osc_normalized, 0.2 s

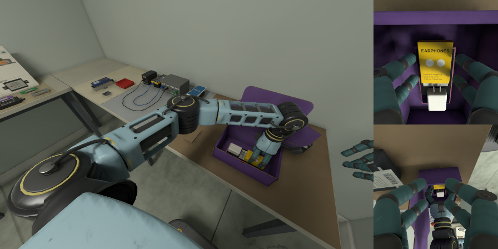R 514 -247 190, 0 48 -88, -100 7 4, 26, tips 19 -21 131, 19 21 131, -19 21 131, -19 -21 131. L 508 -50 46, 0 0 -100, -100 2 0, 55, tips 19 35 130, 19 -36 131, -19 -35 131, -19 35 131. Base. Camera 121 43 510, 58 39 -72, 56 -83 0

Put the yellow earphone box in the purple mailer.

[0.096, 0.036, 0.020, 0.110, -0.025, 0.005, 0.53, 0.000, 0.000, 0.000, 0.000, 0.000, 0.000, 0.000, 0.000, 0.000, 0.000, 0.000, 0.000, -0.046, 0.003, 0.232, 0.000, 0.000, 0.000, -0.15, 0.000, 0.000, 0.000, 0.000, 0.003, 0.000, 0.000, 0.002, 0.000, 0.000, 0.000, 0.000, 0.000, 0.000, 0.000]
